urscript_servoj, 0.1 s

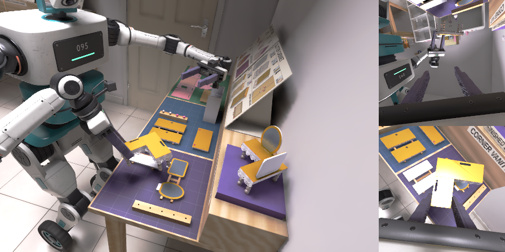R joints 52 50 -46 138 -116 90 18, 408 -125 938, 41 32 -86, 79 -60 15, 53. L joints 72 54 -71 67 -11 93 89, 478 195 1085, -23 -97 -1, 97 -23 0, 70. Torso joints 327. Base. Camera 734 -554 1441, -24 77 -59, 91 40 15
servoj([0.9054, 0.8707, -0.8098, 2.4104, -2.0331, 1.5753, 0.3128]) # right
rq_move(150) # right
servoj([1.2519, 0.9494, -1.2463, 1.1622, -0.1990, 1.6162, 1.5524]) # left
rq_move(116) # left
set_torso([0.327])
set_base([0.000, 0.000, 0.0000])

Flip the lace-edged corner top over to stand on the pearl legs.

servoj([0.9216, 0.8346, -0.8242, 2.3889, -2.0082, 1.6674, 0.4524]) # right
rq_move(170) # right
set_base([0.000, 0.000, 0.0002])
